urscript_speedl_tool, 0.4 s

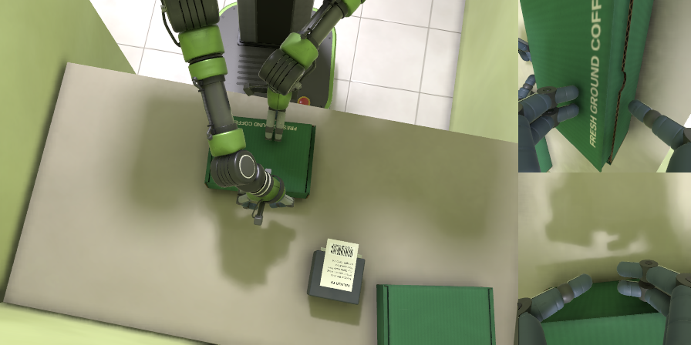R 8 1324 162, -2 98 -18, -99 0 14, 26, tips 0 -22 129, 12 21 131, -12 21 130. L 36 1299 355, -8 85 -52, 12 52 84, 55, tips 0 36 135, 12 -37 136, -12 -37 136. Base. Camera 1383, 0 98 18, 100 0 0

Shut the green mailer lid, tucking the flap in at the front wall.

speedl(in_tool([0.000, 0.000, 0.000, 0.00, 0.00, 0.00]), a=5) # right
rq_move(202) # right
set_thumb([0.000, 0.000, 0.000]) # right
set_index([0.000, 0.000, 0.000]) # right
set_middle([0.000, 0.000, 0.000]) # right
speedl(in_tool([0.000, 0.027, 0.034, -0.01, 0.00, 0.00]), a=5) # left
rq_move(143) # left
set_thumb([0.000, 0.000, 0.000]) # left
set_index([0.000, -0.002, -0.003]) # left
set_middle([0.000, 0.000, 0.000]) # left
set_base([0.000, 0.000, 0.000])
